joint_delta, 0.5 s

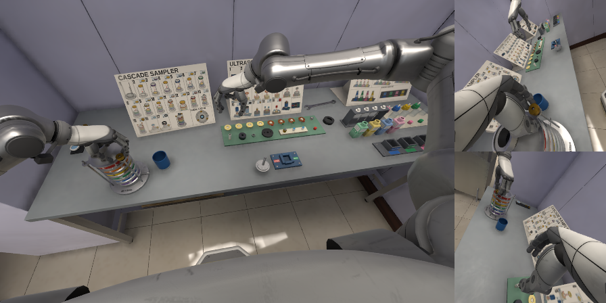R joints 79 63 -80 121 76 -43 21, 602 -100 1071, 0 0 -100, 51 86 0, 57, tips 13 14 134, 25 88 136, 7 88 135, -11 44 71. L joints 18 72 -19 130 81 -63 -8, 512 308 1007, 0 0 -100, -55 84 0, 31, tips 15 -27 134, 26 -75 136, 7 -74 135, -11 -43 71. Torso joints 794. Base. Camera 130 -10 1483, 58 -9 -81, -16 -99 0

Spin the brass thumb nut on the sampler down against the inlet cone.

R500499500499501500499499t500500500i500500500m500499500r500500500 L526478472511468489535499t500500500i499502500m500500500r500500500 B500500499
